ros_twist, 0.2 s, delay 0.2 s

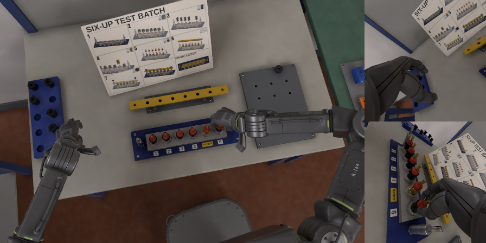R 466 -116 66, 1 0 -100, 74 68 1, 14, tips 12 24 104, 20 51 105, 5 51 104, -9 36 47, -18 35 43. L 542 330 183, 0 0 -100, -100 0 0, 52, tips 12 -7 104, 20 -72 105, 5 -72 105, -8 -34 55, -18 -33 50. Base. Camera 246 88 1170, 24 -7 -97, -30 -95 0

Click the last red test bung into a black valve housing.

right_twist: {linear: {x: 0.005, y: 0.003, z: 0.026}, angular: {x: 0.00, y: 0.00, z: 0.00}}
right_gripper: {position: 0.019}
right_thumb: {thumb_x: 0.000, thumb_y: -0.008, thumb_z: 0.002}
right_index: {index_x: 0.000, index_y: 0.008, index_z: 0.002}
right_middle: {middle_x: 0.000, middle_y: 0.012, middle_z: 0.001}
right_ring: {ring_x: 0.000, ring_y: 0.000, ring_z: 0.000}
right_little: {little_x: 0.000, little_y: 0.000, little_z: 0.000}
left_twist: {linear: {x: 0.066, y: -0.146, z: -0.049}, angular: {x: 0.00, y: 0.00, z: -0.05}}
left_gripper: {position: 0.052}
left_thumb: {thumb_x: 0.000, thumb_y: 0.000, thumb_z: 0.000}
left_index: {index_x: 0.000, index_y: 0.000, index_z: 0.000}
left_middle: {middle_x: 0.000, middle_y: 0.000, middle_z: 0.000}
left_ring: {ring_x: 0.000, ring_y: 0.000, ring_z: 0.000}
left_little: {little_x: 0.000, little_y: 0.000, little_z: 0.000}
cmd_vel: {linear: {x: 0.000, y: 0.000}, angular: {z: 0.00}}
